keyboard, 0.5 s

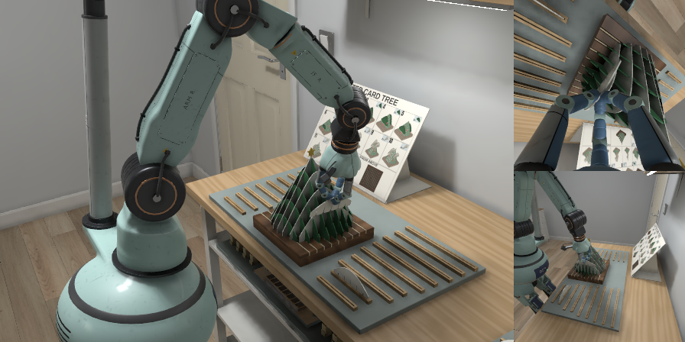R 154 633 1155, -12 97 21, -49 -24 84, 0, tips 0 -8 147, 5 5 145, -6 5 146. Base. Camera 797, -2 43 90, 100 5 0

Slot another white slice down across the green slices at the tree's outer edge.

> f25 q1
